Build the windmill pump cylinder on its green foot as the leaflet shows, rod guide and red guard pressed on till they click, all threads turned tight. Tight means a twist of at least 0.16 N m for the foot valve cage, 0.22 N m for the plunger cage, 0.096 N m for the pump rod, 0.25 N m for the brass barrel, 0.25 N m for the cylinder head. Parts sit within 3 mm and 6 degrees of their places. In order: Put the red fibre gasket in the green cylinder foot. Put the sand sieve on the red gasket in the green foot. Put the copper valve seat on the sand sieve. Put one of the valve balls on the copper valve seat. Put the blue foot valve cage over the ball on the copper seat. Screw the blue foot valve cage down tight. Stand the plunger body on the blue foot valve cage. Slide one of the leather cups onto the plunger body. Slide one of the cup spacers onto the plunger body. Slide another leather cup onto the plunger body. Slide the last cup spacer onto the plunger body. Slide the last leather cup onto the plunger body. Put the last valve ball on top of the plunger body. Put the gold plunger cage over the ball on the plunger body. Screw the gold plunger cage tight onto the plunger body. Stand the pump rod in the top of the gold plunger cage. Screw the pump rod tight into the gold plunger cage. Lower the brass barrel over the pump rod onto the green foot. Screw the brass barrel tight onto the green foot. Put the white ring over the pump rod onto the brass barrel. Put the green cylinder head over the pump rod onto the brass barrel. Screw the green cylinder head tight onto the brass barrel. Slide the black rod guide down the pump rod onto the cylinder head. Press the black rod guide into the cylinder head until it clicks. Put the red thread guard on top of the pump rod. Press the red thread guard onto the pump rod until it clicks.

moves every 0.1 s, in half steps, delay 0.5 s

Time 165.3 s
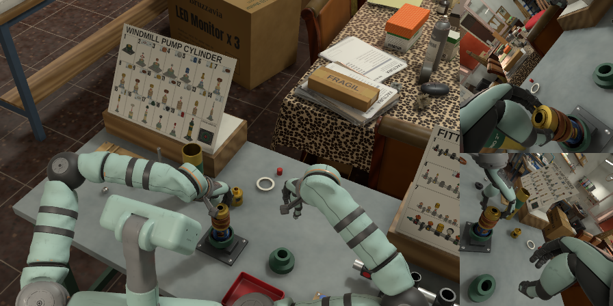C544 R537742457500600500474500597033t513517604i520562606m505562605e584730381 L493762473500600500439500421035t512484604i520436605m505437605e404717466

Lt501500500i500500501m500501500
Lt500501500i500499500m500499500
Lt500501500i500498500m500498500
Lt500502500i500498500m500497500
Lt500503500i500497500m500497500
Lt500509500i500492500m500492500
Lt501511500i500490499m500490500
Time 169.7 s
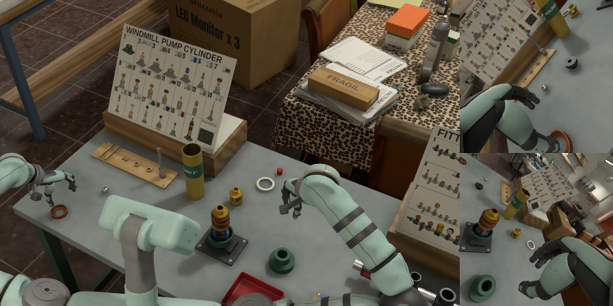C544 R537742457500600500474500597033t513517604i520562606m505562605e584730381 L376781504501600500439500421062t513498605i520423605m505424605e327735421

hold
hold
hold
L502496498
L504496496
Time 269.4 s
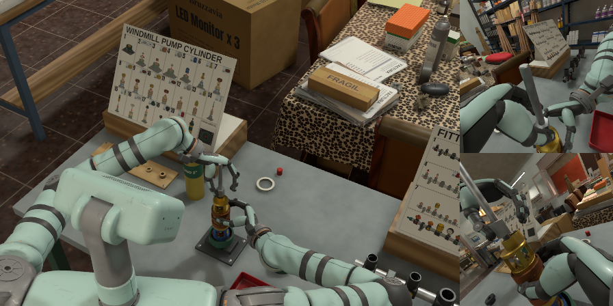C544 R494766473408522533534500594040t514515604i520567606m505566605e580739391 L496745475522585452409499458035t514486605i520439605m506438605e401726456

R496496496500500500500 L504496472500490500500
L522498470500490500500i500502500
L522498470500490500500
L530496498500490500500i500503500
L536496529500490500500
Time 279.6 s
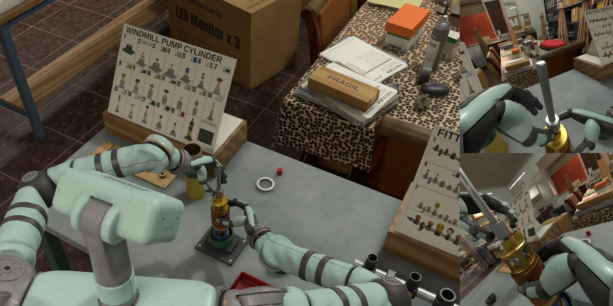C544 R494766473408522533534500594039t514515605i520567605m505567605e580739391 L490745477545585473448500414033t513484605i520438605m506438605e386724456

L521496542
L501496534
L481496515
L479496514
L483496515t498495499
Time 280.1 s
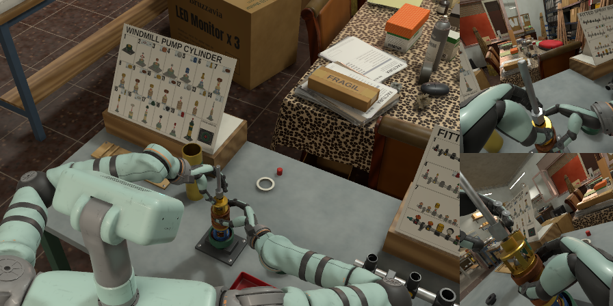C544 R494766473408522533534500594039t513515605i520566605m506566605e580739391 L493745470545585473449500414033t513483605i520438605m506437605e388724456

L467498483
L454498450t498493499
L479496458t500497500
L514496481t501500500
L529498484
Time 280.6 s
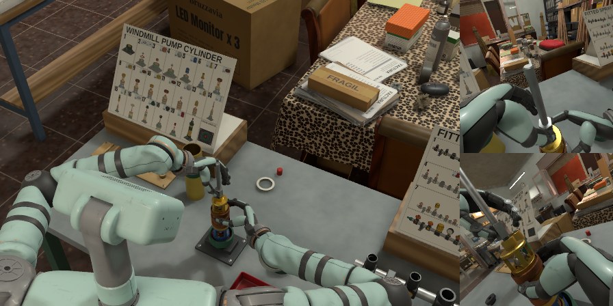C544 R494766473408522533534500594039t514515605i520567605m505567605e580739391 L493745478545585473448500414037t514487605i520438605m506438605e389723457

L531498482t500502500
L527498510
L521496542
L501496536
L481496515
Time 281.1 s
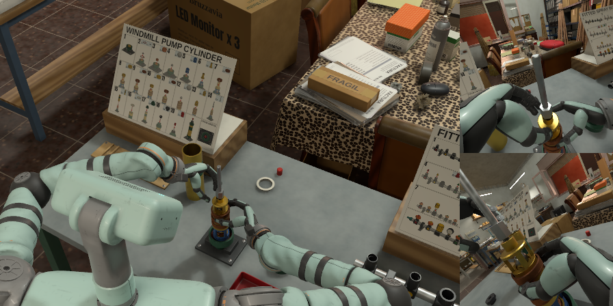C544 R494765473408522533534500594039t513515604i520566605m506567605e580739391 L489745472545585473449500414031t512481604i519437605m506438605e384724456

L477496514t499496500
L481496515t499495500
L467496483t499493500
L456498448t499493500
L479498456t500498500
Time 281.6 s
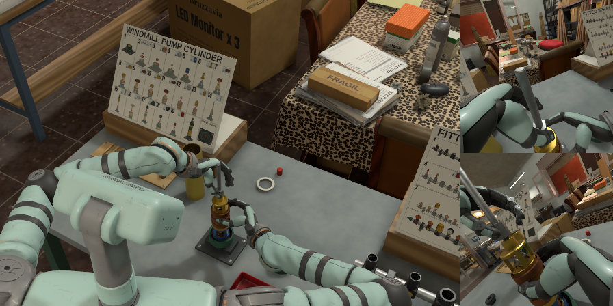C544 R494766473408522533534500594039t514515604i520567605m505566605e580739391 L495745476545585472448499415036t513486604i520438605m506438605e391723457

L516496481t500501500
L531498484
L529498482
L527498512
L521496542
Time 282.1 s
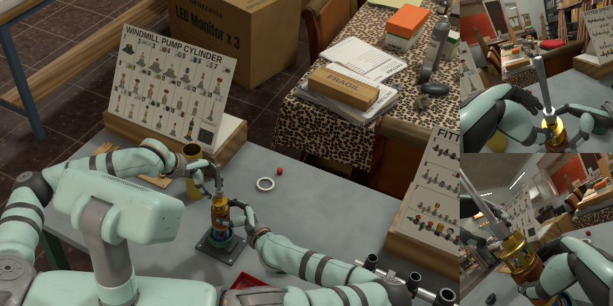C544 R494766473408522533534500594039t513515604i520567605m505567605e580739391 L488745474545585473449500414031t513482605i520438605m506438605e383724456

L499496534
L481496515
L479496514
L483496515t498496499
L467496483t498494499
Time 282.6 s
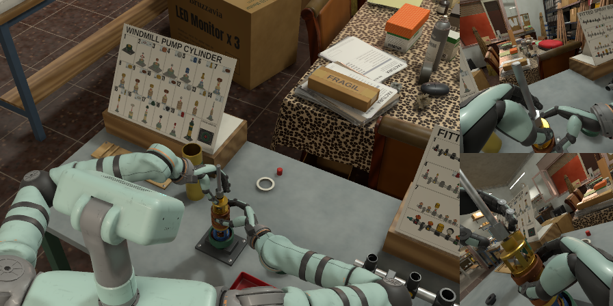C544 R494766473408522533534500594039t513515604i520567605m506566605e580739391 L494745472545585473448500414032t513483605i520438605m506438605e389723457

L454498450t498493499
L479498458t500497500
L516496481t500501500
L531498482
L529498482
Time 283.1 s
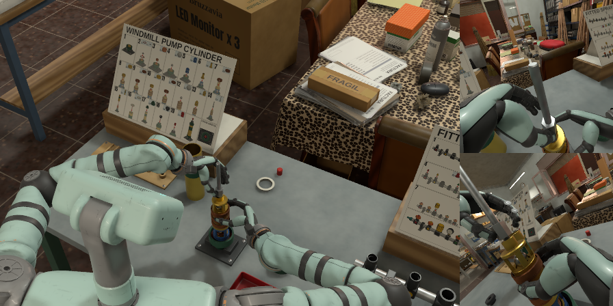C544 R494766473408522533534500594039t514515604i520567605m505567605e580739391 L492745479545585473448500414037t514487605i520438605m506438605e389723456

L527498512
L521496542
L499496534
L481496515
L479496514t499496500
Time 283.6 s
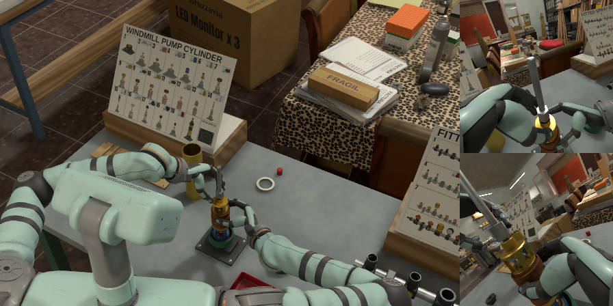C544 R494766473408522533534500594039t513515604i520566605m506567605e580739391 L491745471545585473449500414033t512483604i520437605m506438605e386723456

L487496517t499495500
L491496491t498493500
L493498465
L494498469t500493499
Lt501499499
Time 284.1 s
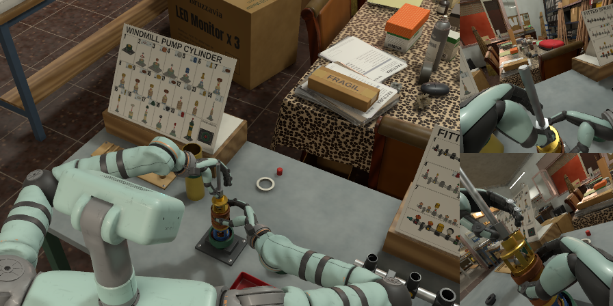C544 R494766473408522533534500594039t514515604i520567605m505567605e580739391 L494745477545585472448499414036t514487605i520438605m506438605e390723457

Lt501502500
hold
L500496498
L514496505t500501500
L525496514
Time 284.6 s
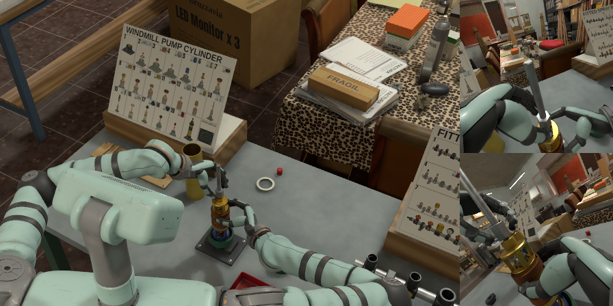C544 R494766473408522533534500594039t513515604i520567605m505567605e580739391 L492745474545585473448500414030t512481605i520438605m506438605e387723456

L507496511
L483496507
L479496514t499495500
L481496517
L467496483t498493499
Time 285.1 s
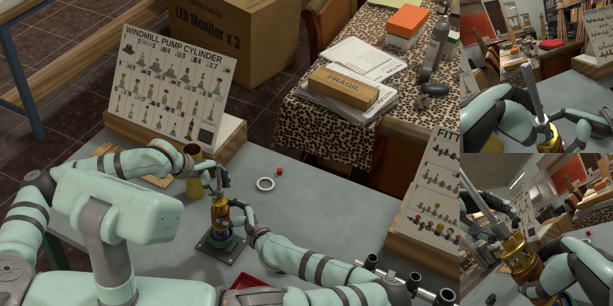C544 R494766473408522533534500594039t513515604i520567605m505567605e580739391 L494745475545585473448500414034t513484605i520438605m506438605e389723457

L456496448t498492499
L479496456t499497499
L514498481t500501500
L529498484
L531498482
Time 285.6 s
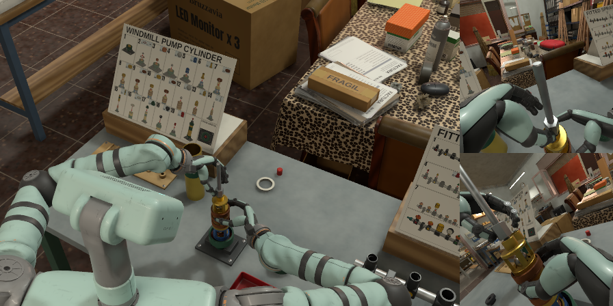C544 R494766473408522533534500594039t514515604i520567605m505567605e580739391 L491745478545585473448500414035t513486605i520438605m506438605e388723456

L527498510
L521496542
L501496534
L481496515
L479496514
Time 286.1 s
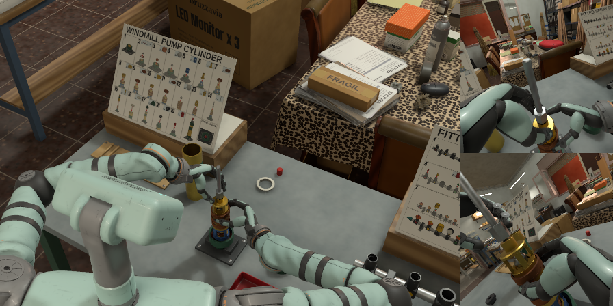C544 R494766473408522533534500594039t513515604i520566605m506567605e580739391 L492745471545585473449500414032t512482604i520437605m506437605e386723456

L481496515
L467498483t498494499
L456498450t498493499
L479498456t500498500
L514498479
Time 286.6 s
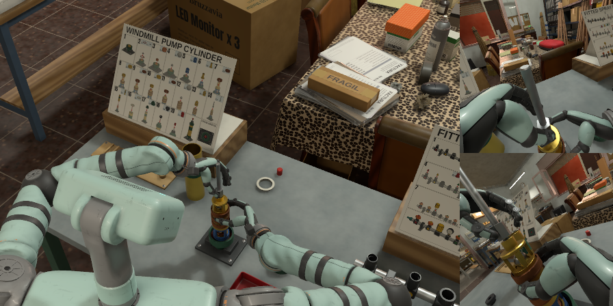C544 R494766473408522533534500594039t514515604i520567605m505567605e580739391 L494745477545585472448500414036t514487605i520438605m506438605e390723457

L529498484
L531498484t500501500
L527496512t500501500
L521496542
L501496534
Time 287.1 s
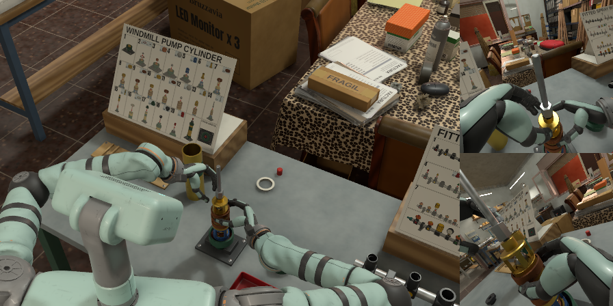C544 R494765473408522533534500594039t513515604i520566605m506567605e580739391 L488745472545585473449500414032t512482604i520437605m506438605e383723456

L481496513
L479496514t499496500
L483496517t499495500
L467498483t498494499
L454498448t499493499
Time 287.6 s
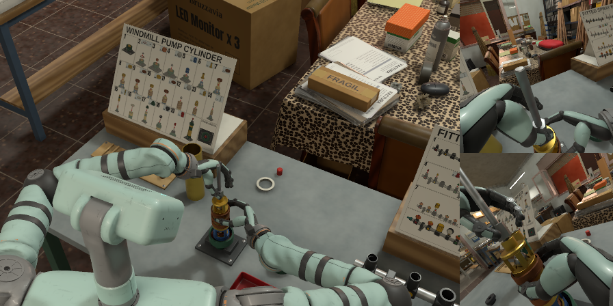C544 R494766473408522533534500594039t514515604i520567605m505567605e580739391 L496745476545585472448499415035t513486605i520438605m506438605e391723457

L479498456t500497499
L516498479t500501500e520508502
L531498484
L529498484
L527498512
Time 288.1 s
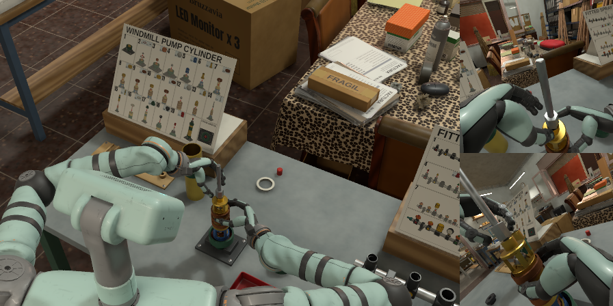C544 R494766473408522533534500594039t514515604i520567605m506567605e580739391 L489745475545585473448500414032t512483604i520438605m506438605e386723456

L521496540
L499496534
L481496515
L479496514t499496500
L483496515
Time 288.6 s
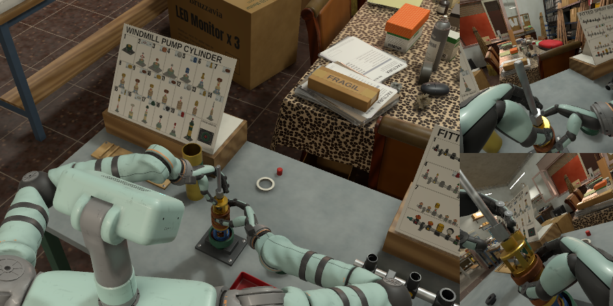C544 R494766473408522533534500594039t513515604i520566605m506567605e580739391 L493745471545585473448500414033t512483604i520438605m506437605e388724456

L467496483t499494499
L454498448t499493499
L479498456t500497500
L516496481t500501500
L531498484
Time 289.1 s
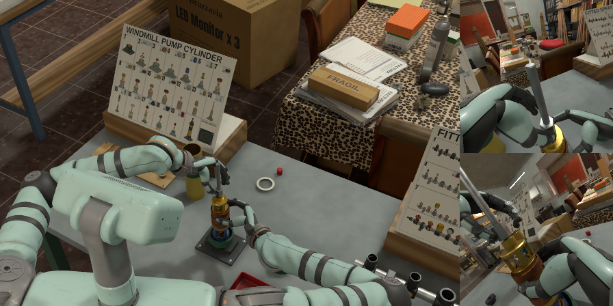C544 R494766473408522533534500594039t514515604i520567605m505567605e580739391 L493745478545585473448500414037t514488605i520438605m506438605e389724456

L529498484
L527498512
L521496540
L501496532
L481496515
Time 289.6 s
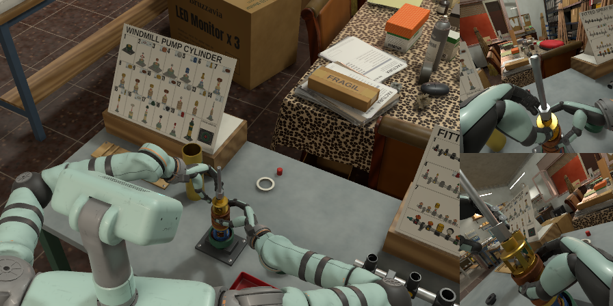C544 R494765473408522533534500594039t513515604i520566605m506567605e580739391 L490745472545585473449500414032t513482604i520437605m506438605e384724456

L479496514t499496500
L487496517
L491498493t498494500
L493498465t498492499
L494496469t499493499
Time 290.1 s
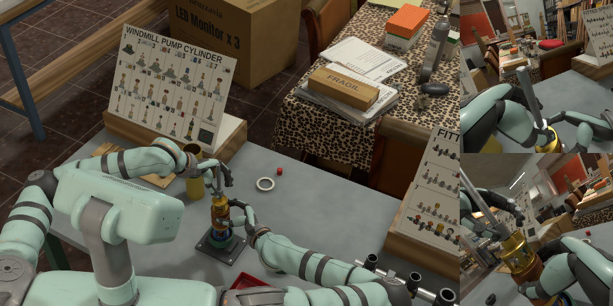C544 R494766473408522533534500594039t514515604i520567605m506567605e580739391 L495746477545585472448499414036t514487605i520438605m506438605e391723457

Lt500499500
L496498496
Lt501502500
L500496498
L513496507
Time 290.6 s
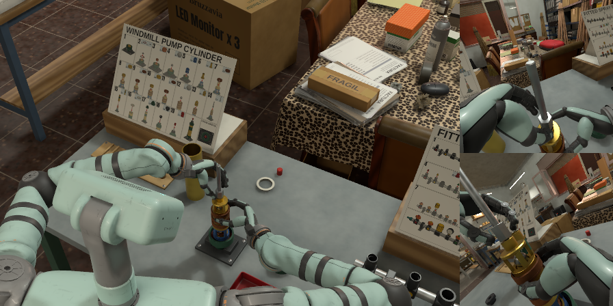C544 R494766473408522533534500594039t513515604i520567605m506567605e580739391 L492745475545585473448500414031t512482604i520438605m506438605e388724456

L525496514t500501500
L507494511
L483494507t500497500
L479496512t500495500
L481496515
L467496483t499493499
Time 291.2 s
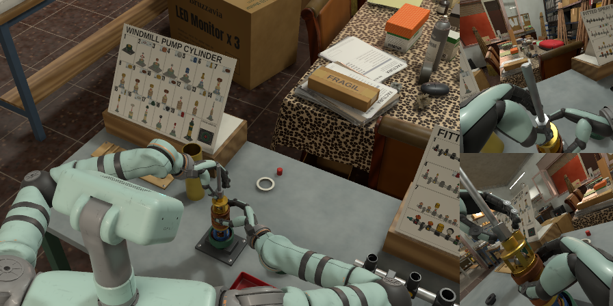C544 R494766473408522533534500594039t513515604i520567605m505567605e580739391 L494745476545585472448500414034t512484604i520438605m506438605e389723456

Rt499517496 L456496450t498492499
L479498458t499497500
L514498481t500501500
L531498484
L531498482
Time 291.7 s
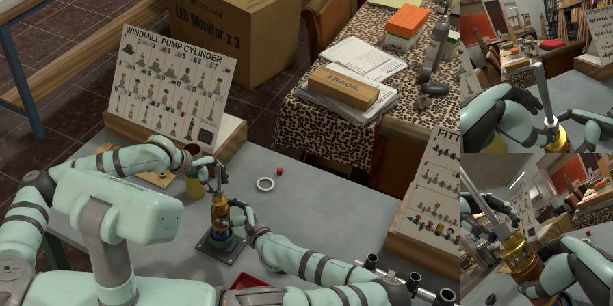C544 R494766473408522533534500594039t514515604i520567605m505567605e580739391 L491745478545585473448500414035t513486605i520438605m506438605e388723456

L527498510t500501500
L521496542
L501494534
L481496515
L479496514
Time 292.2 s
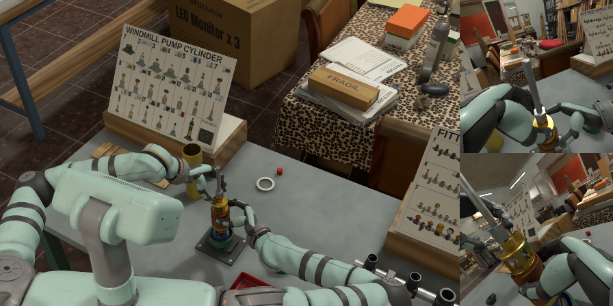C544 R494766473408522533534500594039t513515604i520566605m506566605e580739391 L492745471545585473448500414032t513482604i520438605m506438605e386723456

L481496517t498495500
L467496483
L456498448t498493499
L479498458t500498499
L514496481
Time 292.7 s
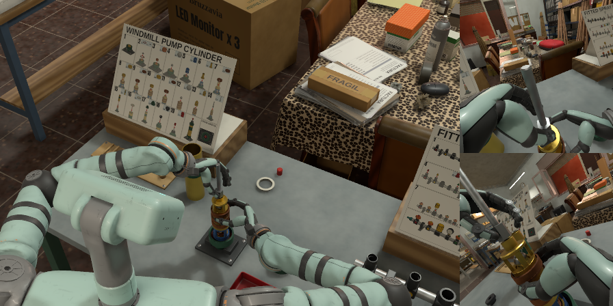C544 R494766473408522533534500594039t514515604i520567605m505566605e580739391 L494745477545585472448500414036t514487605i520438605m506438605e390723457

L529498484t501502500
L531498482
L527498512
L521496542
L501496534
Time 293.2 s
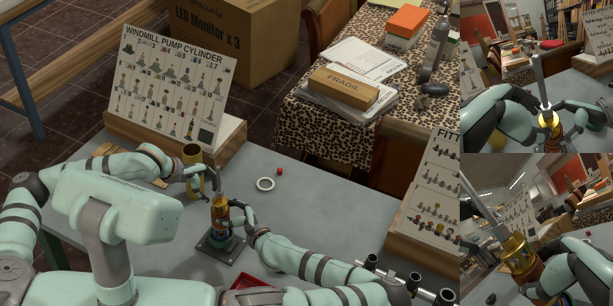C544 R494765473408522533534500594039t512515604i520566605m506567605e580739391 L488745472545585473449500414031t512481604i520437605m506438605e383724456

L481496515
L479496514t498496500
L483496515t498495500
L467496483t497493500
L454498450t498492499
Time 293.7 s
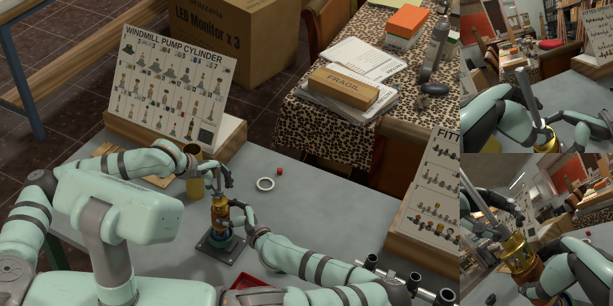C544 R494766473408522533534500594039t513515604i520566605m506566605e580739391 L496745476545585472448499415035t513486604i520438605m506438605e391723457

L479498458t500497500
L516496479t501501500
L531498482
Rt502518496 L529498484
L527498512
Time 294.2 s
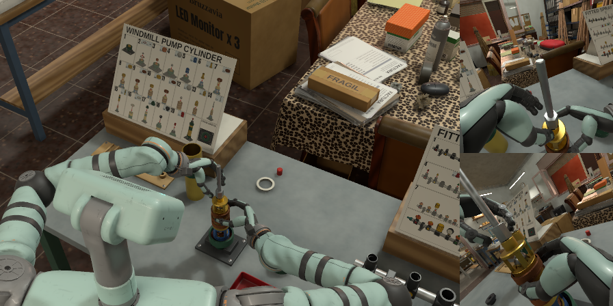C544 R494766473408522533534500594039t513515604i520566605m506566605e580739391 L489745475545585473449500414032t512483605i520438605m506438605e386723456

L521496542
L501496534
L481496513
L479496514
L481496517t498496499
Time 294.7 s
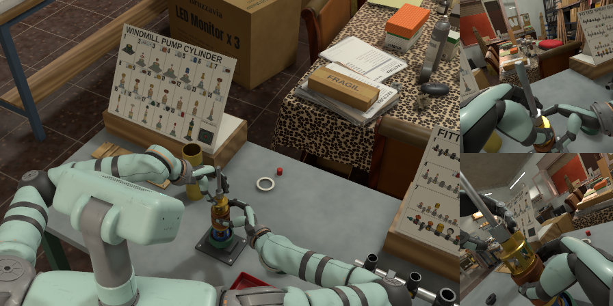C544 R494766473408522533534500594039t513515604i520566605m506566605e580739391 L493746471545585473448500414033t513483605i520438605m506437605e387723456

L467498483t498494499
L456498448t498493499
L479496458t500498500
L514496481
L529498484t501501500
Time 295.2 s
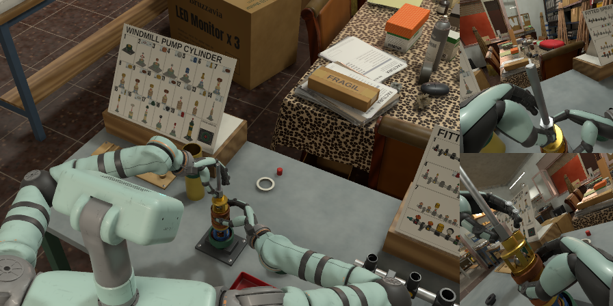C544 R494766473408522533534500594039t514516604i520567605m505567605e580739391 L493745478545585473448500414037t514488605i520438605m506438605e389723457

L531498482
L527498510t500501500
L521498542
L501496534
L481496515
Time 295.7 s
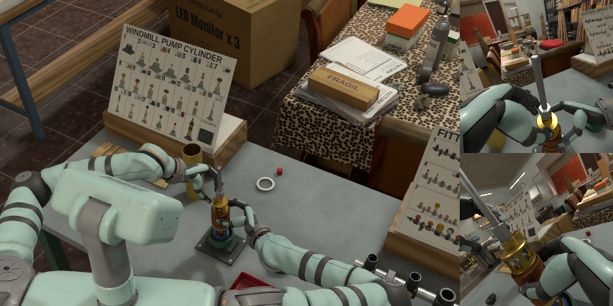C544 R494766473408522533534500594039t513515604i520566605m506567605e580739391 L490745472545585473449500414032t512482604i519437605m506438605e384723456

L479496514t499496500
L487496517
L491496491t498494499
L493496465t498492499
L496496470
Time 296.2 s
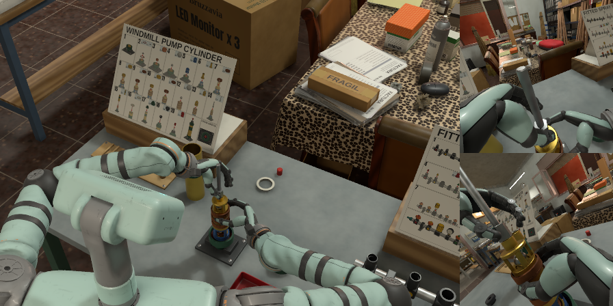C544 R494766474408522533534500594039t514515604i520567605m506566605e580739391 L495746477545585472448499415036t514486605i520438605m506438605e391723457

Lt500499500
L496498496t501502500
hold
hold
L500496496
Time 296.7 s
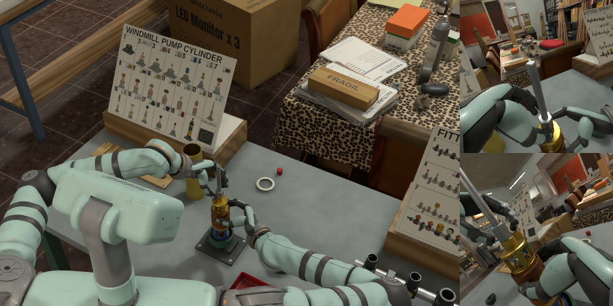C544 R494766473408522533534500594039t513515604i520567605m506567605e580739391 L492746475545585473448500414031t512482604i520438605m506438605e387723456

L502498494
hold
hold
hold
Lt500495500i500505500m500506500
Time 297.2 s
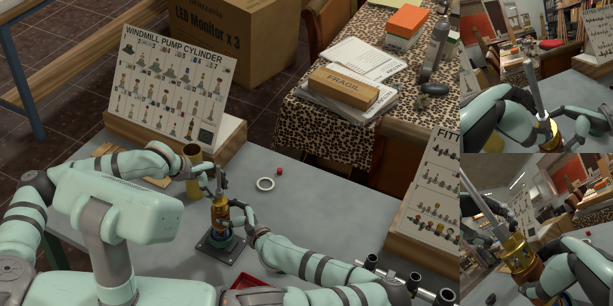C544 R494766473408522533534500594039t513515604i520567605m506567605e580739391 L492746474545585473448500414032t512483604i520438605m506438605e387723456

Lt500490500i500511500m500511500
Lt500489500i500511500m500512500
Lt500490500i500505500m500505500
Lt500501500i500503500
Lt501492497i499504498m499505497
Lt502482493i499509497m499510495
Lt503474489i498511495m499513493
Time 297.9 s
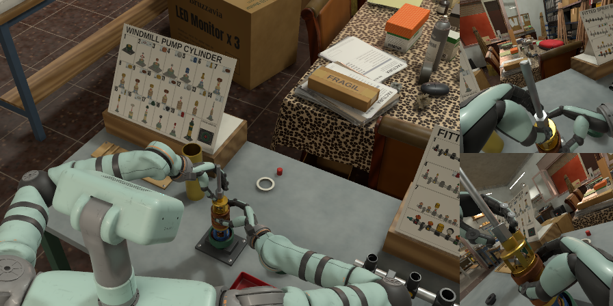C544 R494766473408522533534500594039t513515604i520567605m506567605e580739391 L493746474545585473448500414024t513479604i520443605m506443605e388723456

L498496498500514500500t502482493i499507497m499509496
L498496500500540500500t502484494e506512498
L500496502500556500500
L500496502500560500500t502481493i498508497m500510495
L500496500500562500500t502479492i498509497m500511495
L500496500500562498500t502476490i498511496m500513494
